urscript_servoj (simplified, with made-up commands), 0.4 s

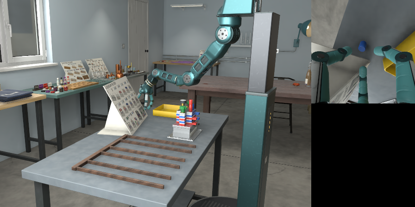R joints 10 35 63 23 -61 159, 634 -38 851, 2 17 -99, -99 -15 -4, 53, tips 0 -35 152, 30 17 152, -30 17 153. Torso joints 700. Base. Camera -424 1592 1316, 50 -84 -22, -86 -51 1
servoj([0.1809, 0.6083, 1.0993, 0.4033, -1.0574, 2.7824])
rq_move(163)
set_thumb([0.000, -0.035, 0.152])
set_index([0.030, 0.017, 0.152])
set_middle([-0.030, 0.017, 0.153])
set_torso([0.700])
set_base([0.000, 0.000, 0.0000])

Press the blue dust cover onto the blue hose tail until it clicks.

servoj([0.2335, 0.6980, 0.9513, 0.5099, -1.0928, 2.7357])
rq_move(178)
set_thumb([0.000, -0.031, 0.152])
set_index([0.026, 0.015, 0.152])
set_middle([-0.026, 0.015, 0.153])
set_base([0.000, 0.000, 0.0001])
